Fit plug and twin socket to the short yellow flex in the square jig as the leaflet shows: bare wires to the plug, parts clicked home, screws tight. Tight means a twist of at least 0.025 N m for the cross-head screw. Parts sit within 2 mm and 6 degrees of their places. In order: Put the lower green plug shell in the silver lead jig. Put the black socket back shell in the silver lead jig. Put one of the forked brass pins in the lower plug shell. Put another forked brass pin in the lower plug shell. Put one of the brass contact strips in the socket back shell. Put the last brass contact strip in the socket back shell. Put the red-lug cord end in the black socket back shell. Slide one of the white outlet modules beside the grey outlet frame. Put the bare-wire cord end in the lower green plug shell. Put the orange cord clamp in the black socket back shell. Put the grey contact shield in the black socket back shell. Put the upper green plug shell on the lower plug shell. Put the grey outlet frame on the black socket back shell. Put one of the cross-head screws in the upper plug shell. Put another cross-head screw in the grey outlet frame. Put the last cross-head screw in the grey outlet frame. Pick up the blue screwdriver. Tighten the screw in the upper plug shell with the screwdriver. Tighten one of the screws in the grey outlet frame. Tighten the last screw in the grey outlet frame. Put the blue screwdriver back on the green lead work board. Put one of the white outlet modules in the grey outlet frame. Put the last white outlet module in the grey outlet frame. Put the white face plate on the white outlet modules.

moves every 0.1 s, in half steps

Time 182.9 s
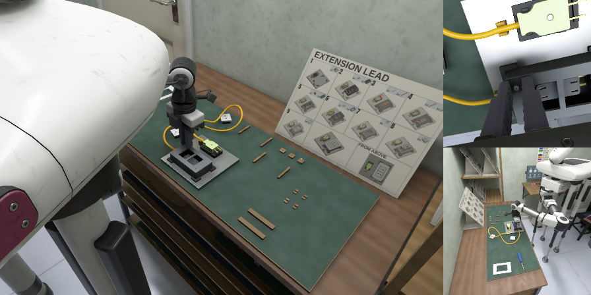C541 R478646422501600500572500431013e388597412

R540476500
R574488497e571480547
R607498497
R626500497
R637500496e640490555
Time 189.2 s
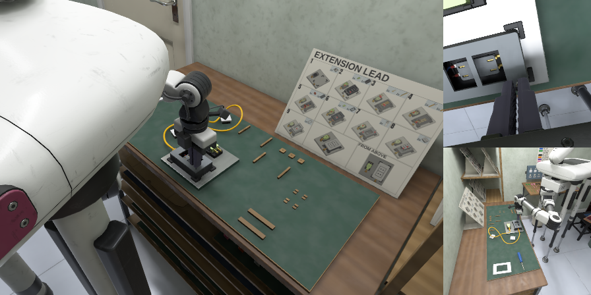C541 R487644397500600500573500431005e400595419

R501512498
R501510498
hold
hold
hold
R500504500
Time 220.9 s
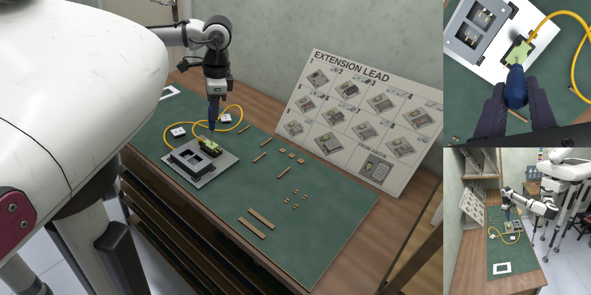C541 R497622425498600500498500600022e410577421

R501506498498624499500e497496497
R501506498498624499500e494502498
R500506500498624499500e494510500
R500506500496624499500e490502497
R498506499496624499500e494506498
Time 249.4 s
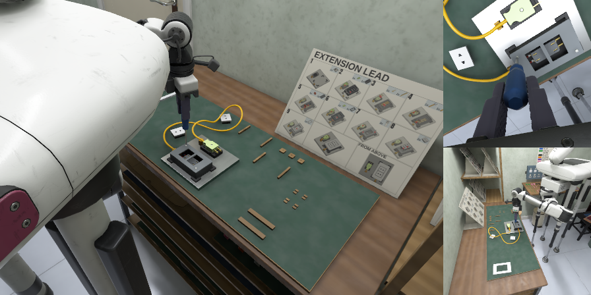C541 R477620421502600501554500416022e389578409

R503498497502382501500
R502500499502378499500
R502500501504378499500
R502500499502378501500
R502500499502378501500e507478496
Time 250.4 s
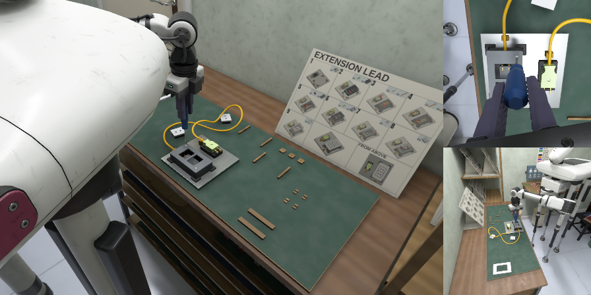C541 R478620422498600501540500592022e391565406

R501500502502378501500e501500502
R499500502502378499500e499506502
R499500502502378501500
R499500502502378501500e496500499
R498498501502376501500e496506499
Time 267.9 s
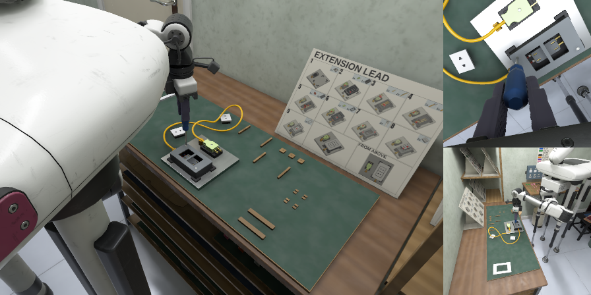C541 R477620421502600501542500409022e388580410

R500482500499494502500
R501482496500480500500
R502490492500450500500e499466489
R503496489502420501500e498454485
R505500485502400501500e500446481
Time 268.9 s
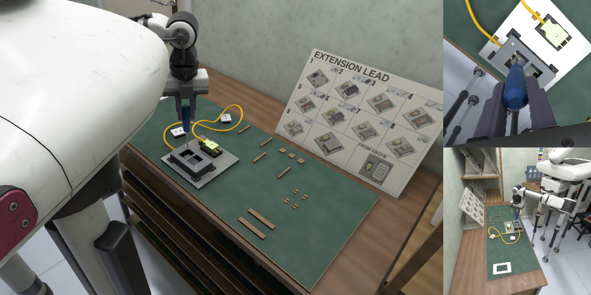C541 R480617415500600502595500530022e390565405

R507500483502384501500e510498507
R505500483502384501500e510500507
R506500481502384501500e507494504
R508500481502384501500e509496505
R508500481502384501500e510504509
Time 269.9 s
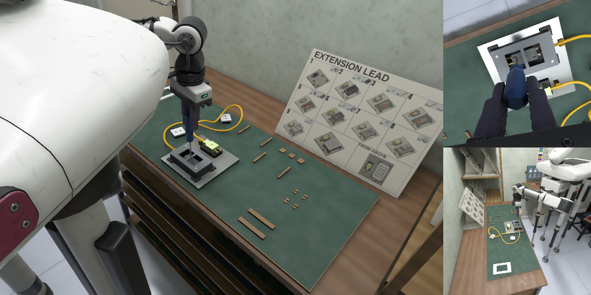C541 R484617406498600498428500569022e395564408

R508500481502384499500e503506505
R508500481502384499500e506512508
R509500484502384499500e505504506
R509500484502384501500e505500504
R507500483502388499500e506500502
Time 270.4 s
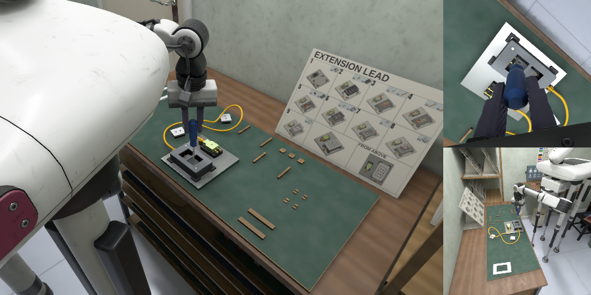C541 R486618401500600498404500474022e396565410

R507500483502394499500e503492497
R506500487502412499500e501476490
R503500490500434500500e502486494
R502504494500462500500e503508505
R501508498500482500500e503522511
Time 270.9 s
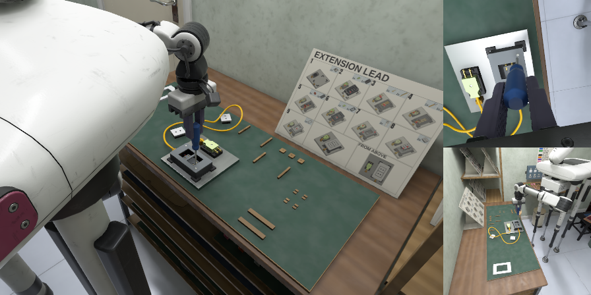C541 R487618398502600498435500424022e396563409

R500506500e501516509
hold
hold
hold
R501502498500488500500
R501504496500476500500
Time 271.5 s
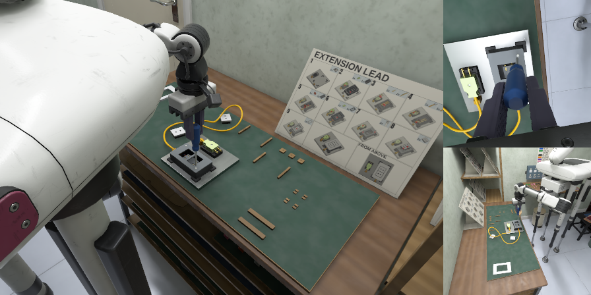C541 R487619398502600499438500421022e397564410

R501506496500474500500
R501506496500478500500
R501508498500486500500
R499508498
hold
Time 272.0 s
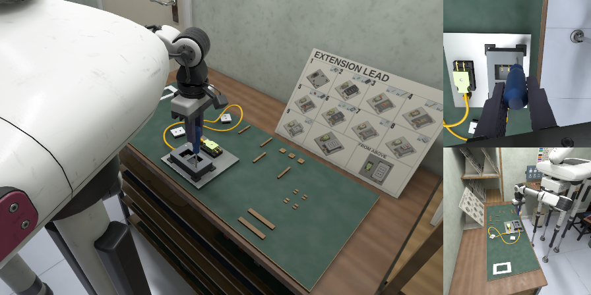C541 R487620397502600499452500412022e397562409

hold
R500506500
hold
hold
R498506499500500500500
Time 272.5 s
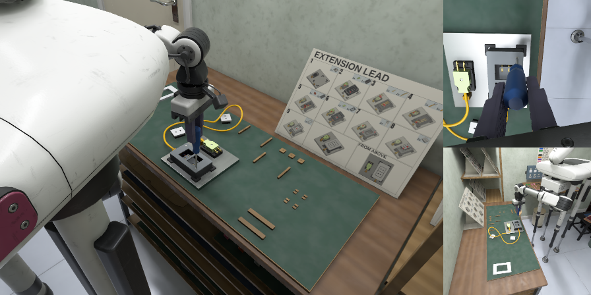C541 R487620397502600499452500412022e397562409

R498506499500508500500
R499506502500548500500
R501506502499594502500
R503506503498618501500e518564537
R503506503498624501500
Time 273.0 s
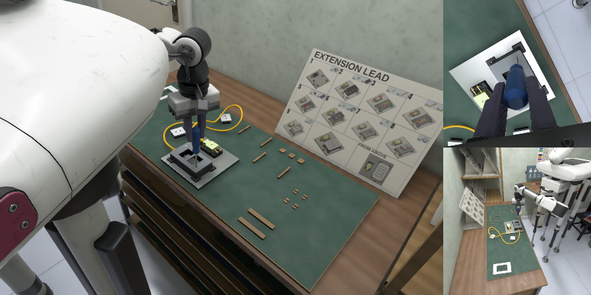C541 R487620397501600497409500459022e398571414

R501506502498624501500e518544524
R502506501500626500500e514524515
R502506501500626500500e509502505
R504506501500624500500e509500505
R504506501498624501500e508494502
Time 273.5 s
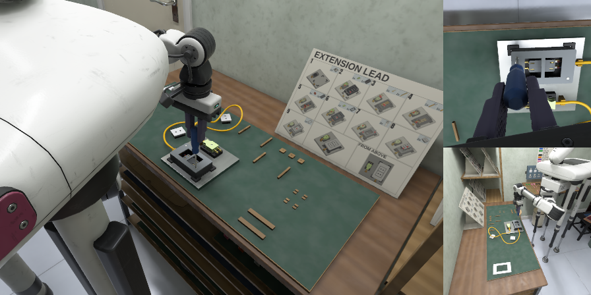C541 R488620397498600498421500562022e402576417

R502506501498624499500e503488497
R502506499498624499500e504498501
R502506499498624499500e501502502
R502506499498626499500e501494498
R501506498498626499500e498506501
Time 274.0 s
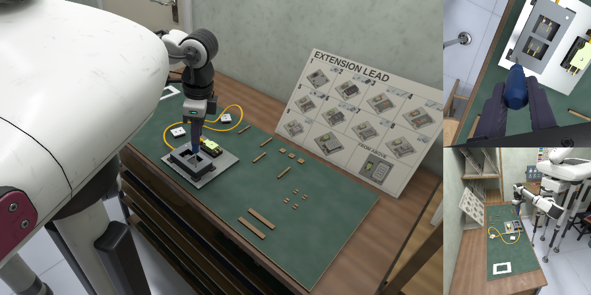C541 R488620397497600500519500598022e403574417

R501506498498624499500e496506501
R500506500496624499500e498510499
R498506499496624499500e492510498
R498506499498626499500e490508497
R498506499498626499500e490510497
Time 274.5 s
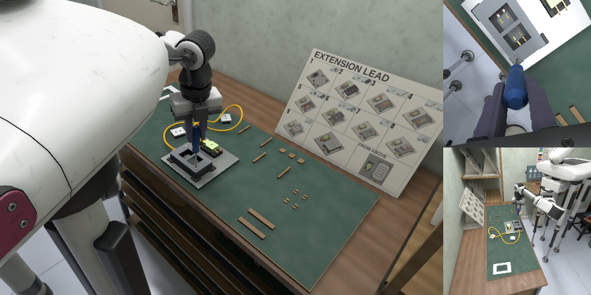C541 R488620396499600502596500528022e402575417

R498506499498624499500e489506495
R498506499496624501500e490508497
R498506501498624501500e492514500
R498506501498624501500e492510498
R499506502498624501500e497520503
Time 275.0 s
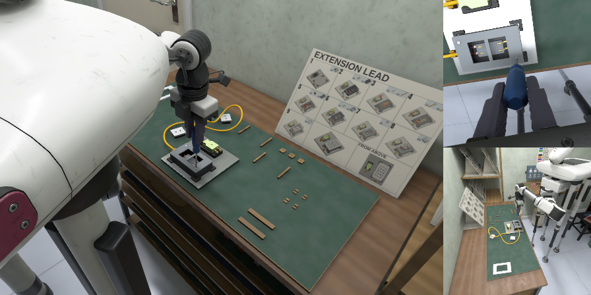C541 R487620397502600502569500428022e400577417

R499506502498626501500e504546514
R499504504498618501500e511558518
R499498502498576501500
R499494502500522500500
R500494500501458498500
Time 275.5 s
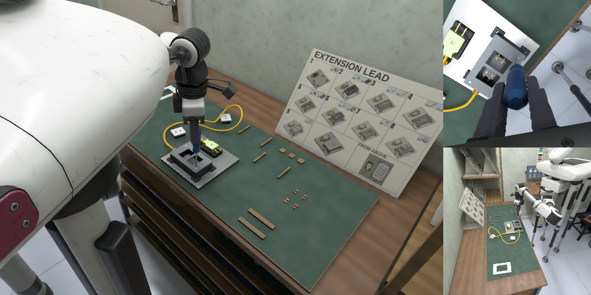C541 R487620397502600501515500401022e402585419

R501496498502408499500e487446481
R501498498502384501500e487426475
R501500496502378501500
R502500499502378499500
R502500499502378499500
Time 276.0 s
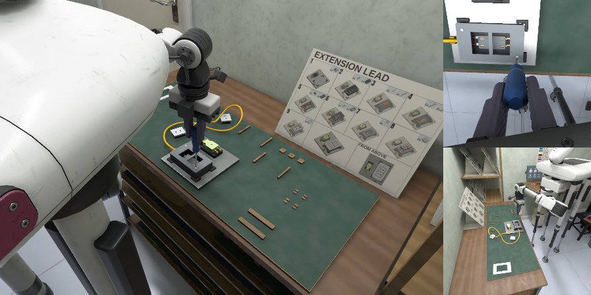C541 R487620396500600502593501462022e399570414

R502500501502378499500e500464485
R502500501502378499500e502482494
R502500501502378499500e502494501
R502500501502378499500e507502504
R502500501502378499500e506506506
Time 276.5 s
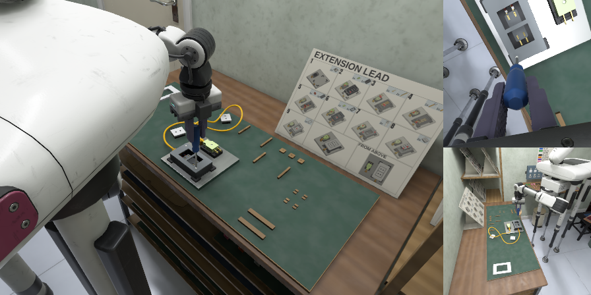C541 R488620397499600502576500565022e400565412

R501500502502376499500e506498502
R501498502502376501500e503500503
R501498502502378501500e503506505
R501500502502378499500e499496498
R499500502502378499500e495498496
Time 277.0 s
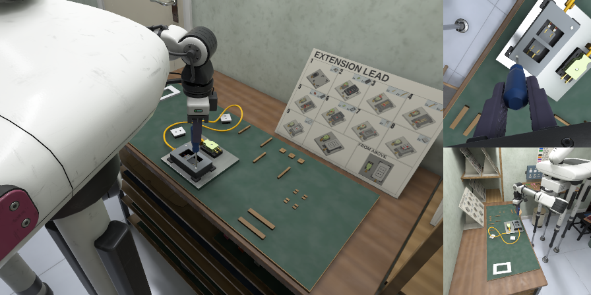C541 R488619397498600499477500597022e401565413

R498500501502378499500e495502496
R498500501502378501500e495500496
R498500501502376501500e494502498
R498500501502376499500e494508498
R498500501502378499500e491504495
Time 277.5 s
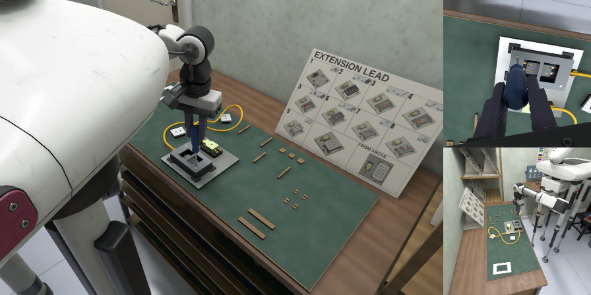C541 R488619398500600498403500524022e399565412

R498500499502378499500e491502495
R499500498502378499500e492492491
R498500499502378499500e493502496
R496500499502378499500e491488487
R499500498502384499500
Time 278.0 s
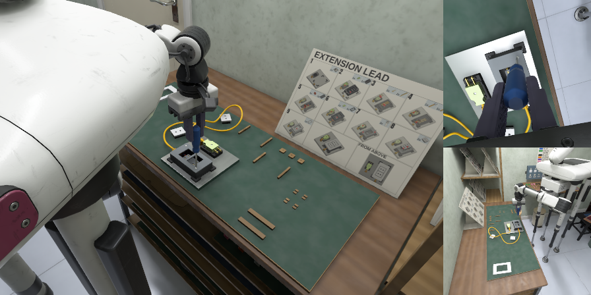C541 R487620397502600499433500426022e397564410

R499500498500424500500
R500500500500470500500
R499500502
hold
hold
R500506500
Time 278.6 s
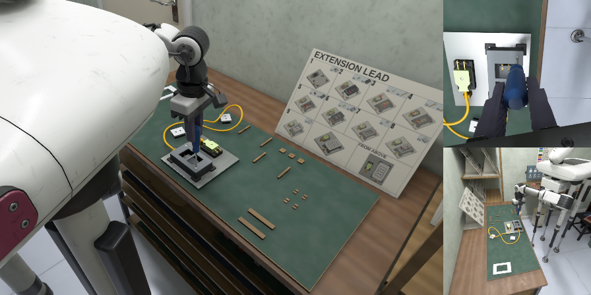C541 R487619397502600499452500412022e396559407

R500512500500508500500
R500510500500548500500
R500504500498592501500
R501504502498618501500
R503502503498624501500e518566537
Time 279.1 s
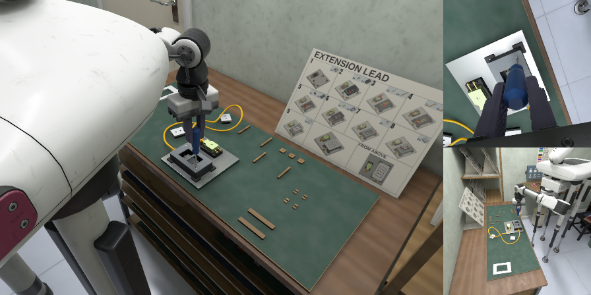C541 R487621397501600498414500449022e398569413

R504502501498624501500
R502502501498624501500e518528518
R502502501498624501500e508504507
R502502499498622501500e509498505
R502502499498622501500e508492502
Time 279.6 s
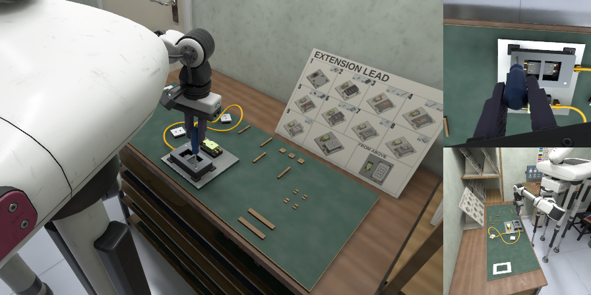C541 R488621397499600498416500554022e401576417

R502502499498624501500e506492502
R501502498498624499500e504496499
R501502498498622499500e502500501
R501502498498622501500e504498501
R501502498498622501500e501492498
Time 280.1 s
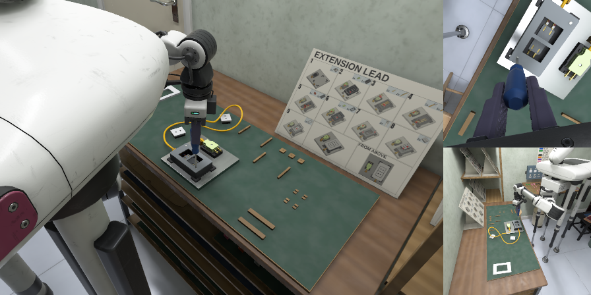C541 R488621397498600500509500600022e403575418

R501502498498622501500e498498499
R499502498498622499500e500508500
R499502498498624499500e494506498
R498502499498624499500e498512499
R498502499498622501500e492508500
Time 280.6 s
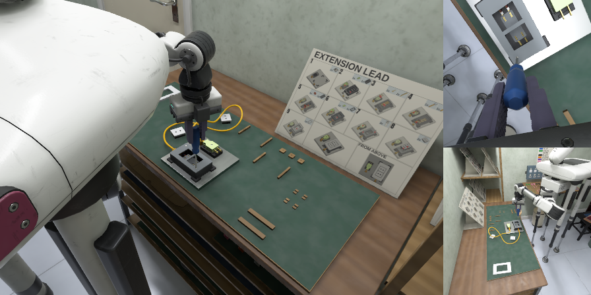C541 R488621396499600502593500537022e402576417

R498502499498622501500e494512500
R498502501498622501500e490508497
R498502501498622501500e487500494
R498502501498622501500e490506497
R498502501498624501500e492508498
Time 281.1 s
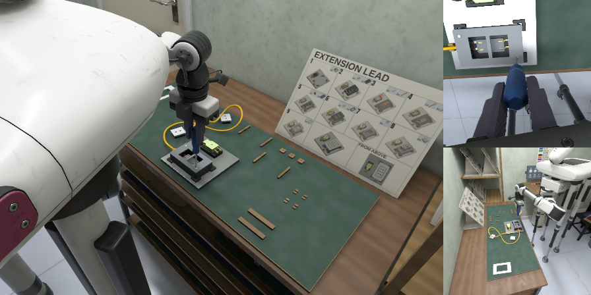C541 R487621396501600502576500435022e400577417

R499502502498624501500e500526506
R499500502498614501500
R499496502498574501500e510536514
R499490502500522500500
R500490500501456498500e493468488
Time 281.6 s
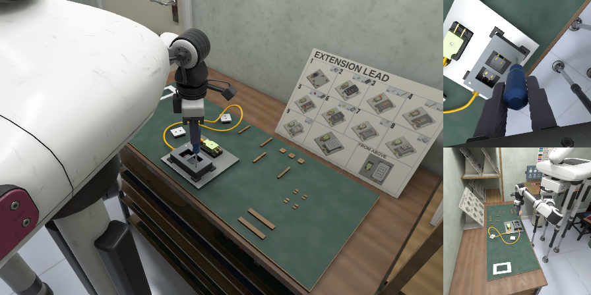C541 R487620397502600500511500401022e401583419

R501496498502406499500e487444479
R501500498502382499500e489432474
R502500499502378499500
R502500499501378498500
R502500499501378498500e500454481
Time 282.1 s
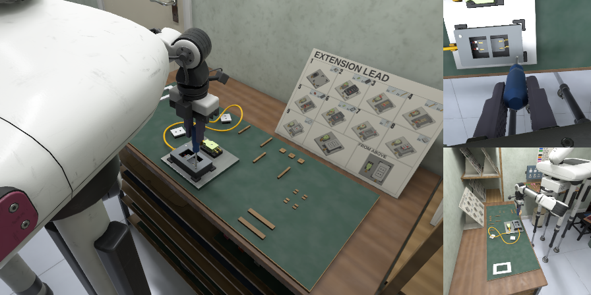C541 R487620396501600502588500452022e399568413

R502500499502378499500e503472490
R502498499502378499500e508494502
R502500501502378499500e508504507
R501500502502378501500e508494502
R501500502502378501500e508496502
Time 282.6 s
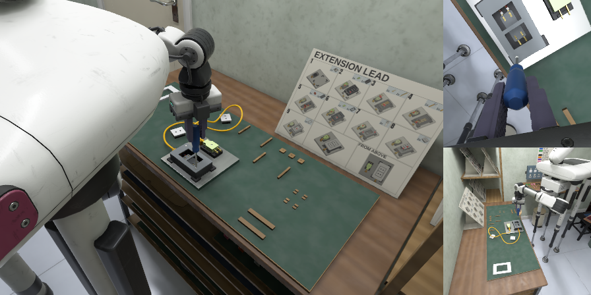C541 R488620397499600502583500556022e400565412

R502498501502378499500e505506506
R501500502502378499500e501502502
R501500502502378499500e502500501
R499500502502376501500e499496498
R499500502502376501500e497494495
